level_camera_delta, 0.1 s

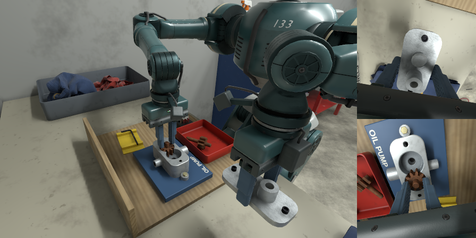R -31 338 449, 0 100 1, -83 1 -55, 24. L 134 268 230, 0 100 -1, 83 0 55, 58. Base. Camera 432, 0 51 86, 100 -1 0

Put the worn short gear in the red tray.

R501507500500500500500 L500499500500500500490 B500500500
